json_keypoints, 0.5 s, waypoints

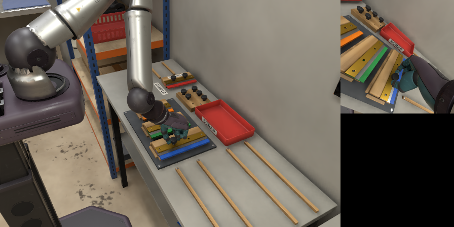R 405 -116 907, 0 0 -100, 100 0 0, 11, tips 15 28 125, 16 64 125, 7 45 69, -10 42 62, -21 41 56. Base. Camera 76 -731 1552, 36 71 -61, 89 -46 0
{"arm": {"points": [405.6, -116.4, 1026.9, 389.8, -116.5, 906.9, 421.2, -116.4, 906.9], "thumb": [15.1, 28.0, 124.6], "index": [15.7, 63.9, 125.2], "middle": [6.5, 44.8, 69.3], "ring": [-9.8, 41.7, 61.7], "little": [-21.2, 41.0, 55.7]}, "base": [0.0, 0.0, 0.000]}

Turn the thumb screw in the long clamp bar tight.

{"arm": {"points": [404.7, -115.8, 1027.7, 389.8, -115.8, 907.7, 420.9, -115.6, 907.8], "thumb": [-0.5, 30.5, 124.3], "index": [30.4, 63.1, 125.3], "middle": [6.5, 44.8, 68.5], "little": [-20.8, 41.1, 55.8]}, "base": [-0.3, 0.0, 0.000]}
